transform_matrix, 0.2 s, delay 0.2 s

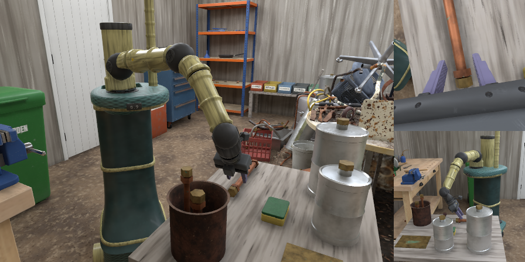R 539 348 56, -38 38 -85, 71 71 0, 46. Camera 1297 -23 500, -91 27 -31, 29 96 0
matrix: -0.600 0.705 -0.378 0.539 0.597 0.709 0.376 0.348 0.533 0.000 -0.846 0.056; gripper: 0.046

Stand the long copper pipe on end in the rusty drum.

matrix: -0.601 0.705 -0.377 0.522 0.597 0.709 0.375 0.364 0.532 0.000 -0.847 0.018
